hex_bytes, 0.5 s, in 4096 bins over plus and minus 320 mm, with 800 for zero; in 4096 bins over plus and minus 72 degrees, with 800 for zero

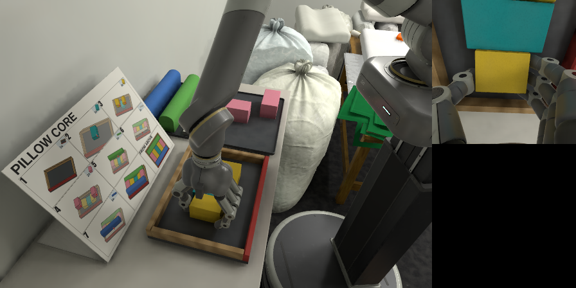R -11 620 452, 1 100 0, 97 -1 -25, 75, tips 0 -54 176, 30 45 178, 0 44 178, -30 36 177. Base. Camera 1572, 1 66 75, 100 -2 0

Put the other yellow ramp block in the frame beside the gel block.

7FF8038098008008007F68007C97FF80082F804800835804800806800800800800
